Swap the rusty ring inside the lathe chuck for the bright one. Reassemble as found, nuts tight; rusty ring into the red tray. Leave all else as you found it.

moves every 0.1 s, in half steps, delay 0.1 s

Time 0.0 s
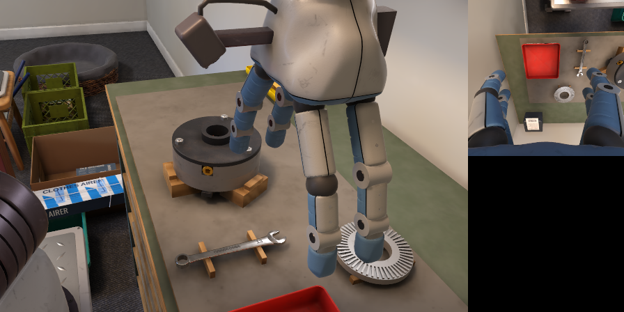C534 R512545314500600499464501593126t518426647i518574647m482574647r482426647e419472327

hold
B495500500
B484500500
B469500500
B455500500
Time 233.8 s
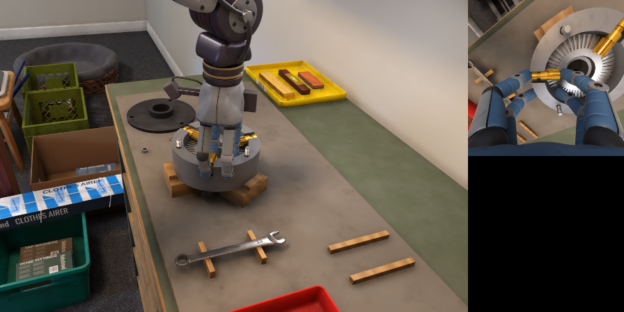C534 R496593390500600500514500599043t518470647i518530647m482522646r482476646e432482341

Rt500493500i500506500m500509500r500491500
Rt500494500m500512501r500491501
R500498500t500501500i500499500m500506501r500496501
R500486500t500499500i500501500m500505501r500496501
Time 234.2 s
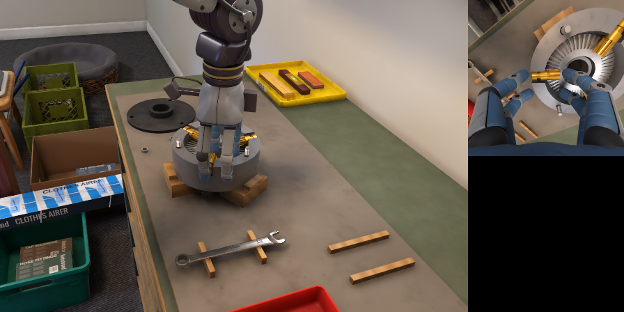C534 R496593390500600500514500599054t518464647i518535647m482531646r482468646e432482341

R500470500t500496500i500504500m500506500r500494500
R499450502t500495500
R497436505500502500500
R491440514500504500500
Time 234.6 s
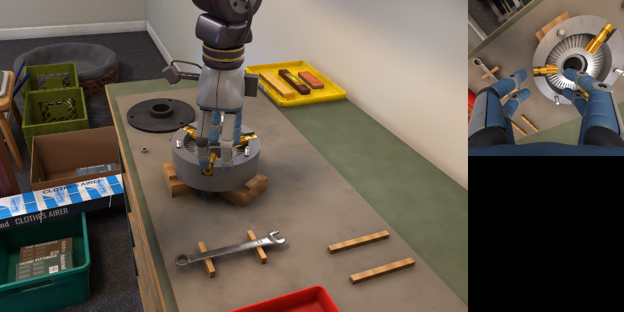C534 R496585391500600500514500599060t518462647i518537647m482537647r482463647e430481339

R486456526498506500500
R479474542498508500500
R473488558500512500500
R463500577500516502500
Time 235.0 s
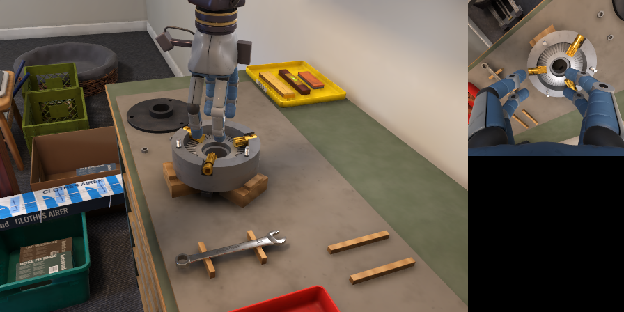C534 R492576398500600500520500598061t518461647i518538647m482538647r482461647e426480339

R454508593500520502500
R448512603500522500500
R445510606500522500500
R446510608502522500500
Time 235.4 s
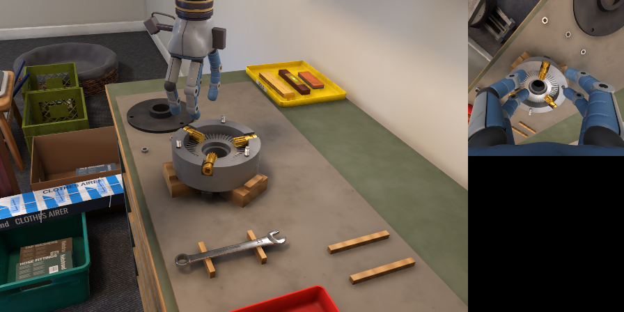C534 R482578418500600499534501594061t518461647i518538647m482538647r482461647e426483349

R446512608502522500500
R446512608500524500500
R447512605500524500500
R452516594502520501500
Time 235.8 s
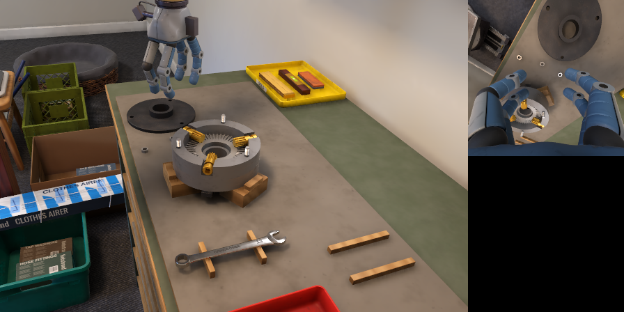C534 R470580442500600499550501586061t518461647i518538647m482538647r482461647e425489363

R459522580502516501500
R468534565502514500500
R475546549500510500500
R484560535500506500500
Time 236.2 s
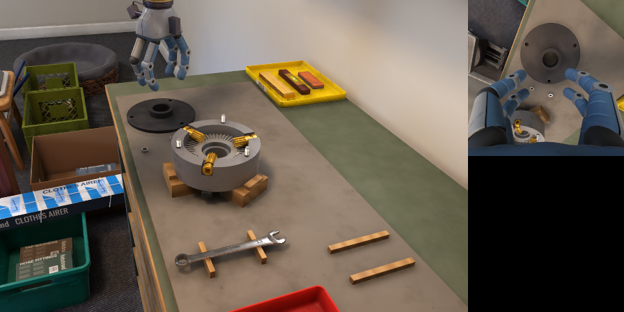C534 R462586458500600500561500580061t518461647i518538647m482538647r482461647e424498375

R489568523502504500500
R495556512
R499536502500502500500
R500518500
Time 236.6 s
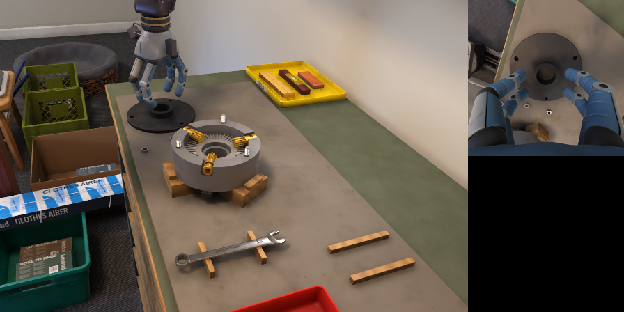C534 R460599463500600500563500578061t518461647i518538647m482538647r482461647e424503382

R500506500
R500500500
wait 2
R500508500
R498516500
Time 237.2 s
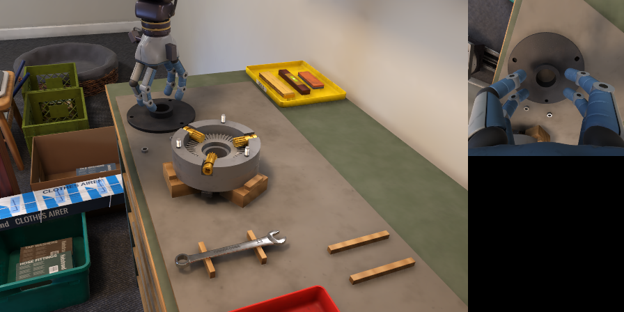C534 R460600463500600500563500578061t518461647i518538647m482538647r482461647e424504382

R498522500
R500522500
R500522500
R500516500502502500500t500502500i500498500m500498500r500502500
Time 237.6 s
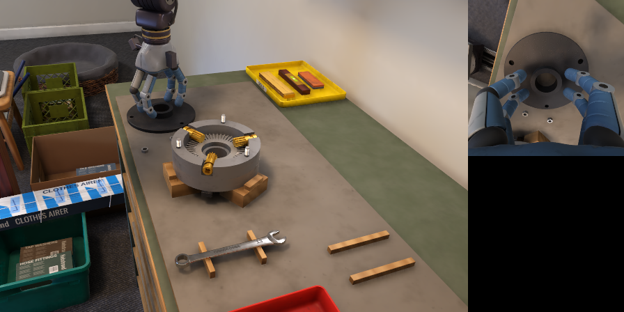C534 R459605463500600500563500578061t518461647i518538647m482538647r482461647e425506383

R500510500t500505500i500495500m500495500r500505500
R500502500500502500500
Rt500505500i500495500m500495500r500505500
Rt500505500i500495500m500495500r500505500
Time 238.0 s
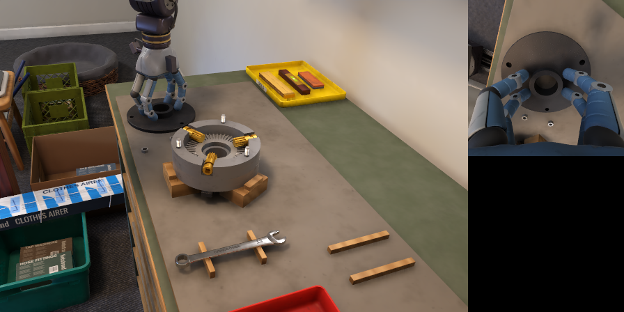C534 R459607463500600500564500577053t518466647i518534647m482534647r482465647e425506384

Rt500505500i500495500m500495500r500505500
Rt500505500i500494500m500495500r500505500
R500500500500498500500t500505500i500494500m500495500r500505500
Rt500505500i500494500m500500499r500501500
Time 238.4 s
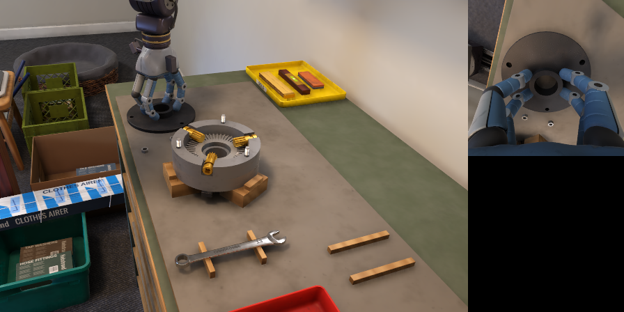C534 R459607463500600500564500577042t518471647i518529647m482530647r482470647e425506384

Rt500505499i500493498m500492498r500508498
Rt500513495i500480493m500478493r500521493
Rt500517494i500475490m500473491r500527491
hold
Ri500477492
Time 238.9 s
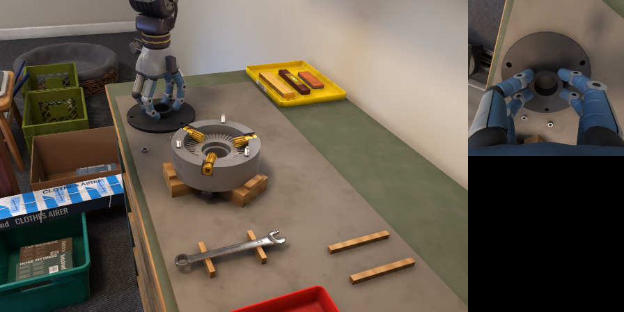C534 R459607463500600500563500577035t519475646i518526646m482528646r482472646e425506384

Ri500476492m500474492
Ri500476491m500473491r500527491
R500498500500498502500t499516495i500475491
Rt499517494m500472490r500528490
R500498500500500500500i500474490r500529490
Rt499520493i500471488m500468488r500532488
Rt499522491i500468486m500466486r500535486
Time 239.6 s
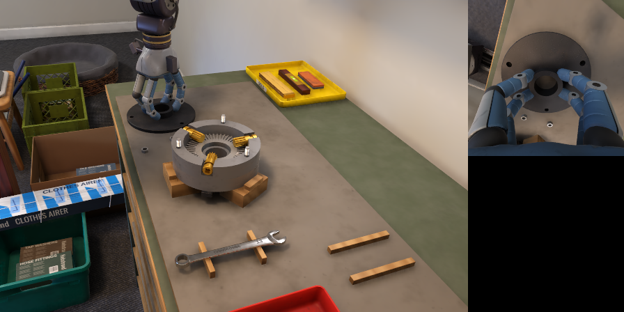C534 R459607463500600500563500578035t519475646i518525646m482528646r482472646e425506384

hold
hold
Rt499521492
hold
R500496500
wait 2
R500484500
R500468500
R503440495
R509414487
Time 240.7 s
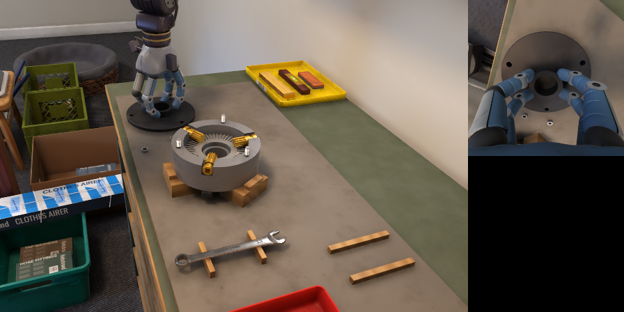C534 R459605463500600500563500578034t519476646i518525646m482528646r482472646e425505383

R517410475
R522424462
R531440447
R539450433
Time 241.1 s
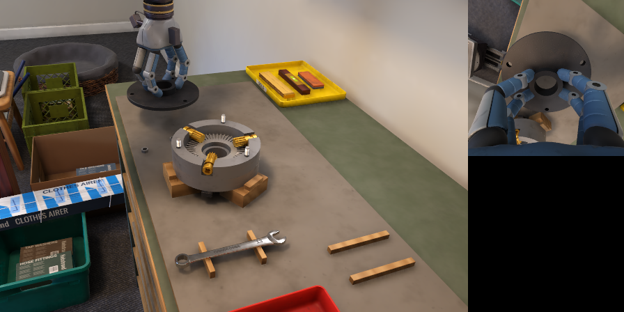C534 R463589458500600500563500578034t519476646i518525646m482528646r482472646e424499376

R550462416
R557468404500498500500
R562472397
R561472395
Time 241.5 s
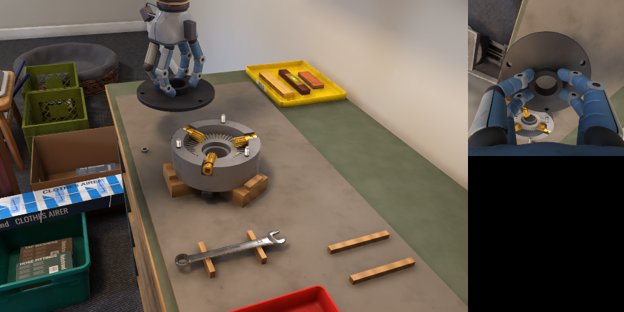C534 R473581440500600500563500578034t519476646i518525646m482528646r482472646e426490363

R562472397
R559472402
R549476414
R539482431
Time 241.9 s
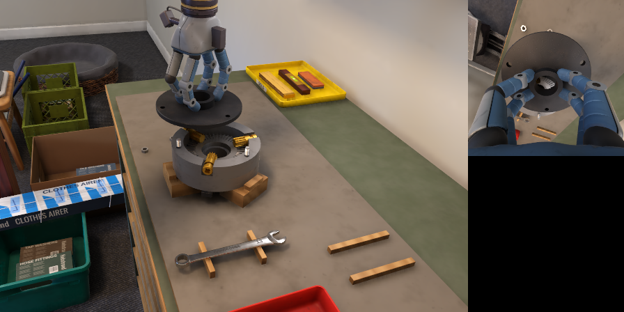C534 R486577417500600501562500578034t519476646i518525646m482528646r482472646e428484350

R528494454
R520506471
R511516485
R502518493
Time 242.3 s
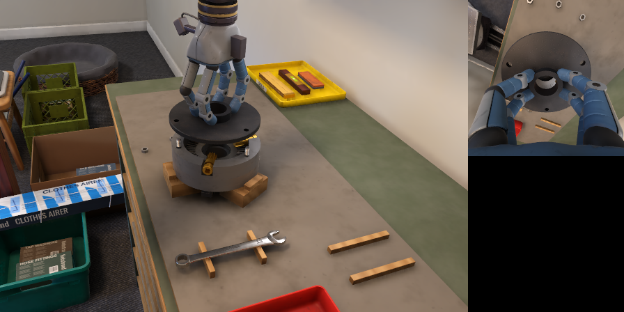C534 R493577406500600500562500578034t519476646i518525646m482528646r482472646e429483345

R500510498i501468487m501466487r501534486
Ri501468487m501466487r501534486
Ri501468487m501465486r501534486
Ri501468487m501465486r501534486
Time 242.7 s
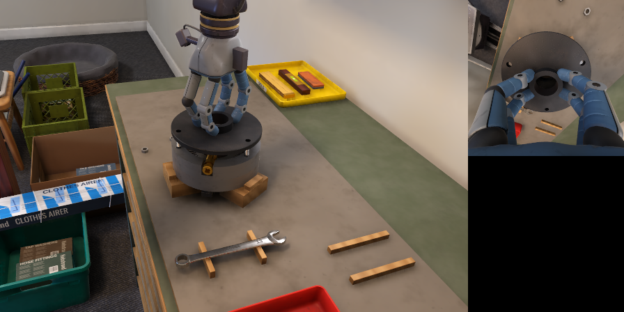C534 R494581405500600500562500578034t519476646i518525646m482528646r482472646e430483345

Ri501468487m501465486r501534486
Ri501468486m501466486r501534486
Ri501468486m501466486r501534486
Ri501468486m501466486r501534486
Ri501468486m501466486r501534486
R500496500i501468486m501466486r501534486
R500498498500498500500i502468486m502466486r502534486
R500502498i502468486m502466486r502534486
R500502500i502468486m502466486r502534486
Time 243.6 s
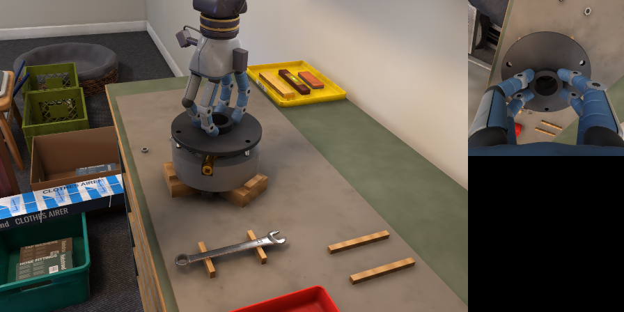C534 R494581405500600500562500579034t519476646i518525646m482528646r482472646e430483345

R500504500i502468486m502466486r502534486
R498504500i502468486m502466486r502534486
R498504500i502468486m502466486r502534486
R500504500i502468486m502466486r502534486
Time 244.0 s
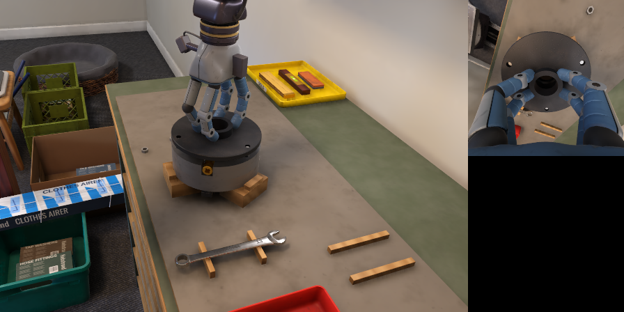C534 R494584405500600500562500579034t519476646i518525646m482528646r482472646e431484346

R500504500i502468486m502466486r502534486
R500504500i502468487m502466486r502534486
R500502500i502468487m502466486r502534486
Ri502468486m502466486r502534486
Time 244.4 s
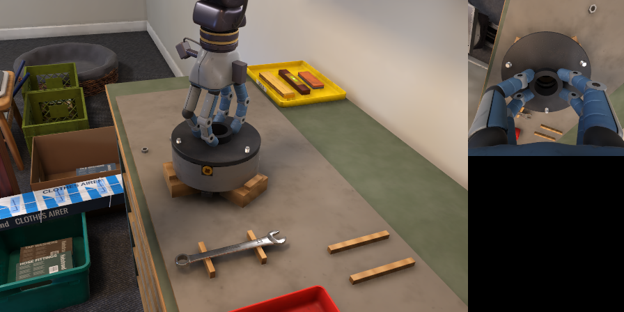C534 R494586405500600500562500579034t519475646i518525646m482528646r482472646e431484347

Ri502468486m502466486r502534486
Ri502468487m502466486r502534486
Ri502468486m502466486r502534486
R500502498t499514495i501478492m501477492r501523492
R500500498t500503499i500495499m500494499r500506499
R500496500t500499500i500501500m500500501r500499500
Rm500501500
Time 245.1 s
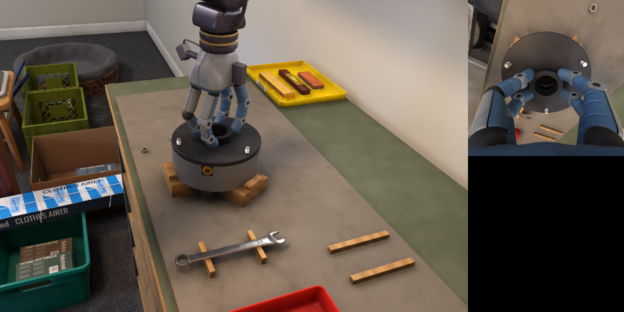C534 R494587405500600500562500579036t519474646i518526646m482529646r482471646e431484347

R500498500500498500500t500499500
Ri500500499r500500499
R500500498t500497500i500503500m500502500r500497500
Rt499491500i500509500m500507500r500493500
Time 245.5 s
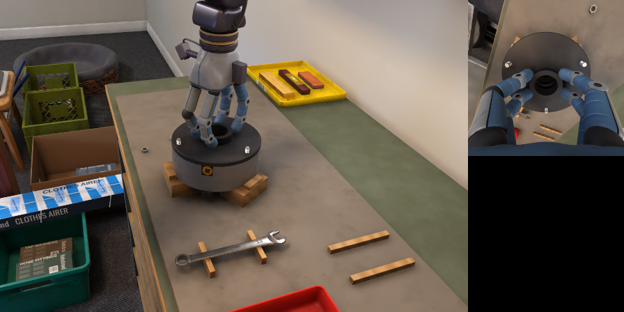C534 R494586405500600500561500579040t519473646i518528646m482531646r482469646e431484347

Rt499489500i500510500m500509500r500492500
Rt499493500m500506500r500496500
Rt500498500i500503500m500501500
Ri500500501
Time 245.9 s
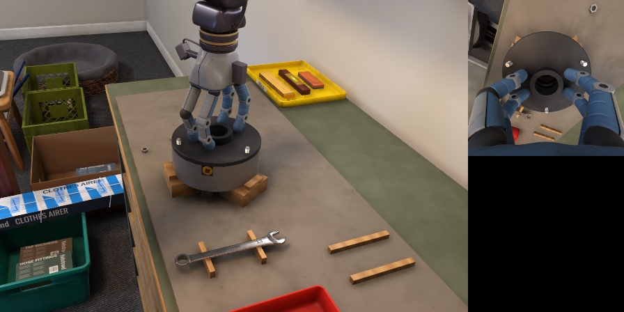C534 R494586405500600500561500579058t519463646i518538647m482537647r482463646e431484347

Ri500499500m500498500
R500502500i500499500
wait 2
R498488500
R496478501500498500500
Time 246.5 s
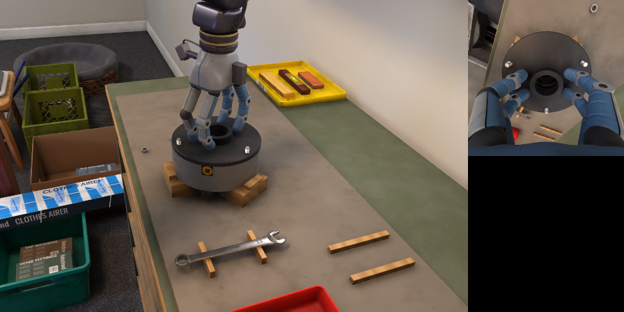C534 R494586405500600500561500579057t519463646i518537647m482537647r482463646e431484347

R491474504500492500500
R485476508500486500500
R474484512500476500500
R464494515500466500500
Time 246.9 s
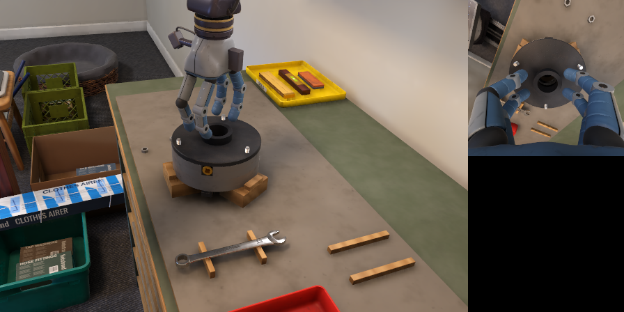C534 R491581406500600500554500584057t519463646i518537647m482537647r482463646e429483345

R455498519500460500500
R451500520500458500500
R462502515500466500500
R478502509500478502500
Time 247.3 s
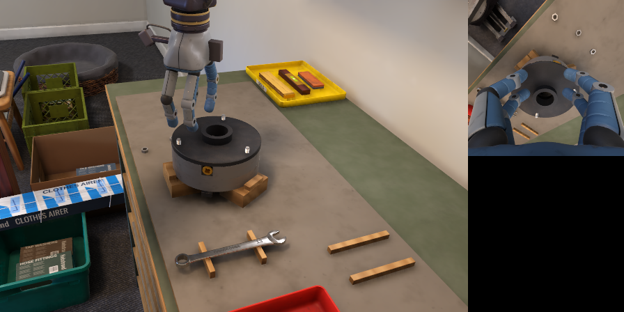C534 R481581410500600500527500596057t519463646i518537647m482537647r482463646e424481345

R489500505
R496500501500498500500
hold
hold
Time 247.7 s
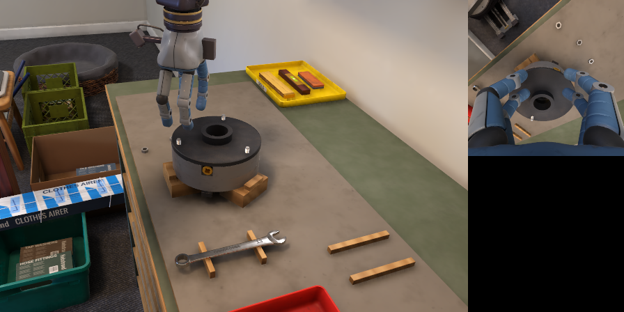C534 R479581411500600500521500598057t519463646i518537647m482537647r482463646e423481345

hold
Rt500495502i500505501m500505501r500495502
Rt500486503i500517503m500517503r500483503
Rt500469502i500525502m500525502r500473502
Rt500468499i500531499m500532499r500473500
Rt500480498i500523497m500523497r500478497
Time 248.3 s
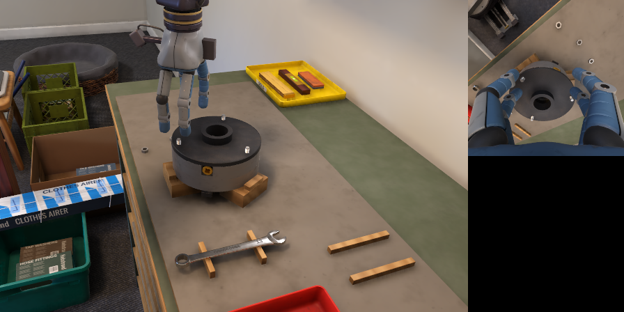C534 R479581411500600500521500598098t519441650i518556649m482556650r482443649e423481345

Rt500490497
Rt500496498
hold
Rt500499500r500499500
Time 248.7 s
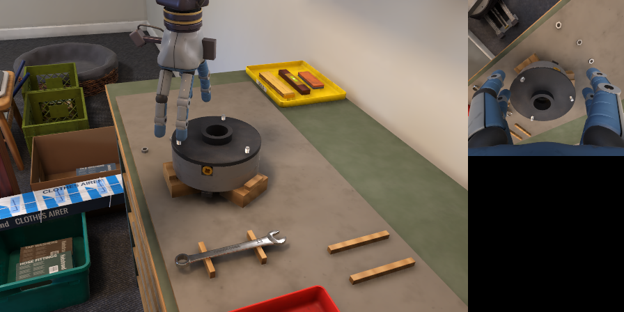C534 R479581411500600500521500598126t519426646i518573647m482573647r482427647e423481345

R498500500500498500500t500508500i500497500m500498500r500503500
R491500504500490500500t500512501i500494500m500494500r500507500
R478502509500480500500t500512500i500491500m500491500r500510500
R461504518500466500500t500509500i500490500m500490500r500510500
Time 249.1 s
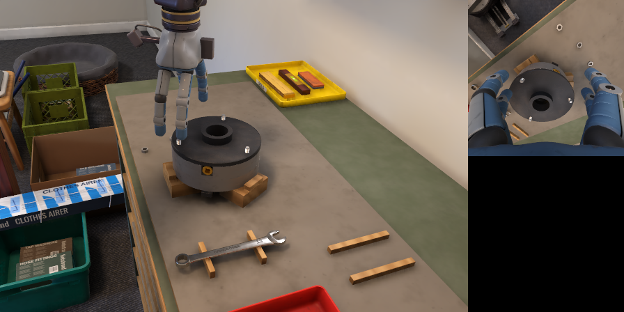C534 R478581411500600500516500599119t519435647i518569647m482569647r482432647e423481345

R446506523500450500500t500507500i500489500m500489500r500510500
R434510526500440500500t500505500i500489500m500489500r500510500
R433516528500438502500t500504500i500489500m500489500r500511500
R440524525500444502500t500505500i500489500m500489500r500512500
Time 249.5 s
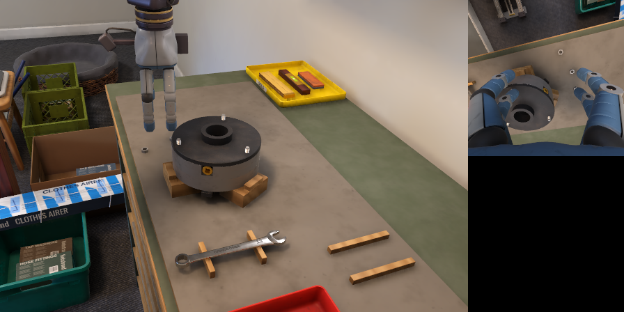C534 R466583417500600500477500597097t519443647i518556647m482556647r482444647e418480346

R451536520502454500500t500506500i500489499m500489499r500512499
R462548515502464500500t500507500i500488494m500489495r500511494
R470560513500474502500t500507500i500488490m500489490r500511489
R480572509500482502500t500508498i500489486m500489486r500511486
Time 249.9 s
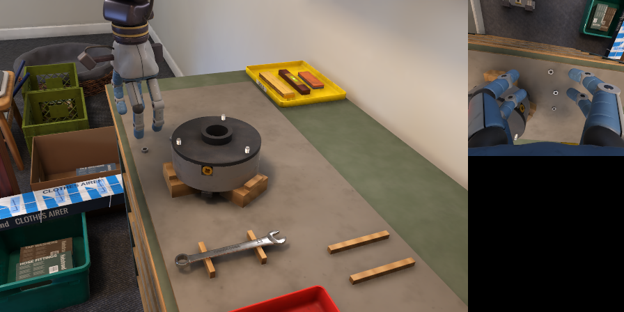C534 R456592421500600500447500585075t519451647i518541644m482542644r482459644e416480350

R489572505500488500500t500508494i500490489m500490488r500510489
R494556501t500509491i500490493m500490493r500510494
R498534500t500509488i500490497m500490497r500510497
R500514500t500510489i500490499m500490499r500510499
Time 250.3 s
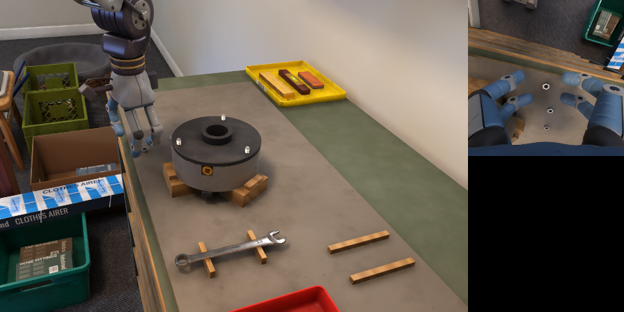C534 R453605422500600500441500580051t519462640i518528631m482529631r482472631e418484357

Rt500510493i500495500m500495500r500505500
Rt500508497i500495500m500495500r500505500
Rt500506499i500496500m500495500r500504500
Rt500505500m500496500
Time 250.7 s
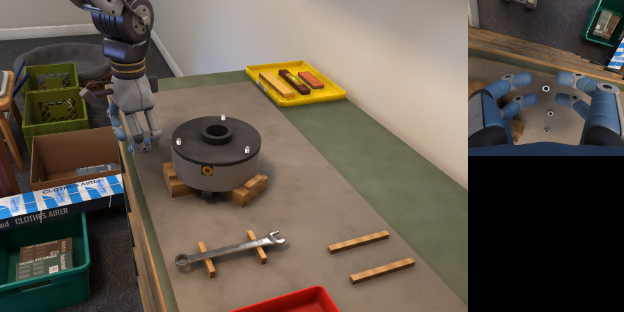C534 R453606422500600500441500581032t519473631i518521631m482521631r482479631e418485357

Rt500506500
Rt500506500
Rt500505500
R500504500t500501499i500497499m500496499r500503499
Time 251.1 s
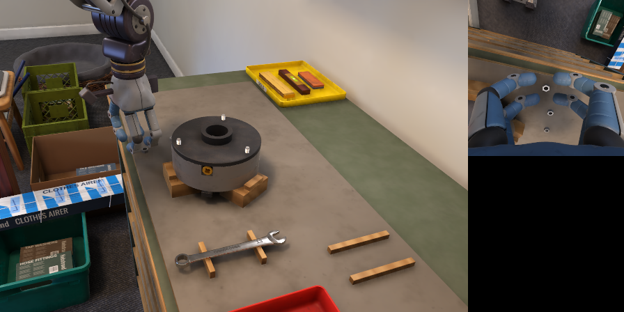C534 R453606422500600500441500581022t519480631i518518630m482518631r482482630e418485357

R500516500500498500500t500501500i500500501m500499500r500500501
R500526500
R498528499i500501500m500502500
R498522499t500502500i500497500m500498500r500502500
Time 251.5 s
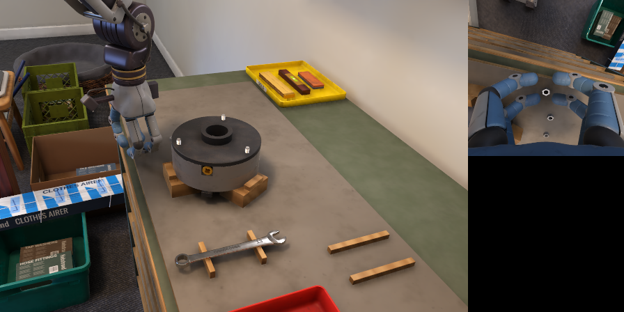C534 R453610422500600500440500580020t519482631i518517631m482517630r482483631e419486359

R500512500500502500500t500505500i500495500m500495501r500506500
Rt500505500i500495500
Rt500505500i500495500m500495500r500505500
Rt500504500i500495500m500494500r500506500
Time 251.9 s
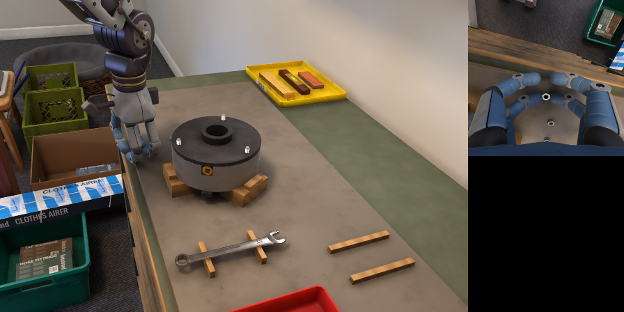C534 R453612422500600500441500581011t519486631i518513631m482513631r482487631e420487360

Rt500503500i500495500m500499500r500501500
Rt500504500i500495500
Rt500504500i500495500m500500499r500500499
R500502500500498500500t500504500i500496500
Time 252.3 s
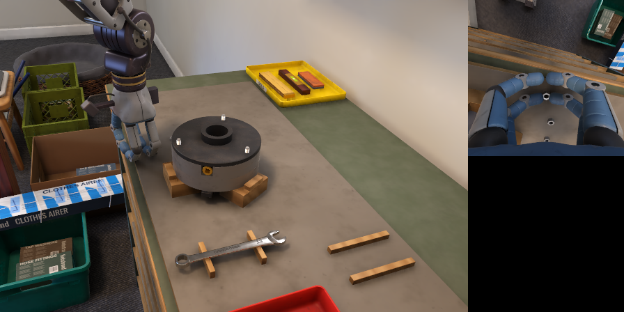C534 R453612422500600500441500581001t519491631i518508631m482512631r482488632e420487360

Rt500504500
Rt500500498i500498498m500497498r500503498
Rt500501498i500497497m500496498r500505498
hold
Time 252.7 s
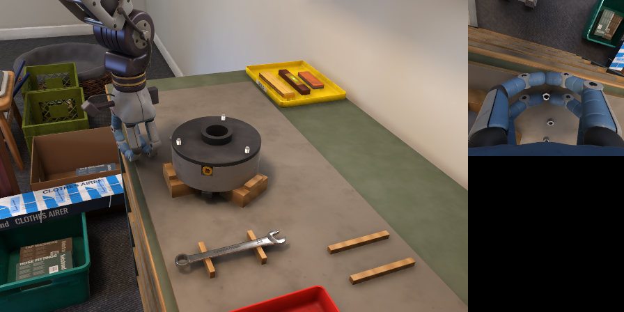C534 R453612422500600500440500580000t519492631i518506631m482512631r482488631e420487360

Rt500501499r500504498
hold
R500496500
R500486500
R501468498500498500500
R504444493500496500500
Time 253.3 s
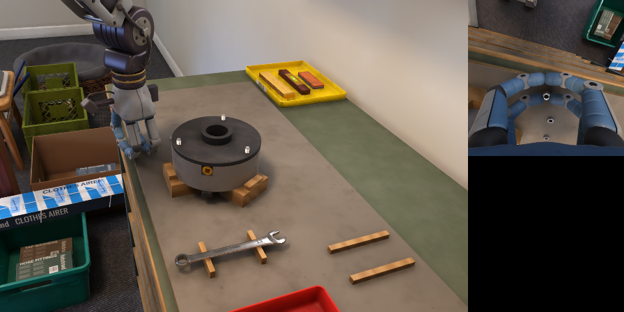C534 R453610422500600500440500580000t519492630i518505630m482512631r482488631e420486360

R510428489500492500500
R518430481500486500500
R527440469500480500500
R535452459500472500500
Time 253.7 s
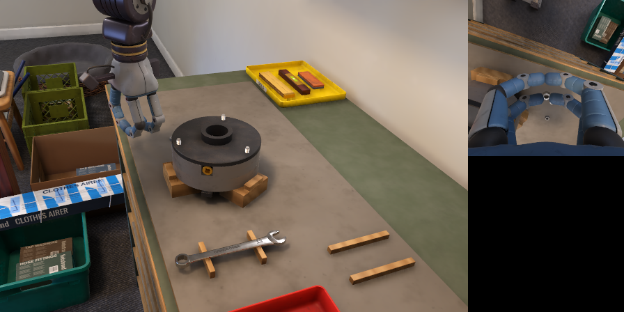C534 R456596418500600500433500575000t519492630i518505630m482512631r482488631e417482352

R543460449500464500500
R554468434500456500500
R563474427500452500500
R558478433500454500500
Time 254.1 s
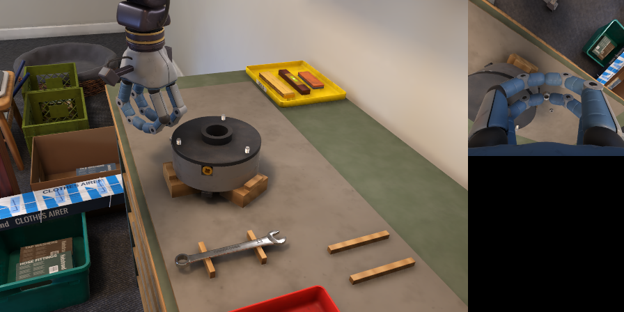C534 R467587405500600501415499552000t519492630i518505630m482512631r482488631e417478342

R546482444500462498500
R532486462500474498500
R520492479498484500500
R508498492
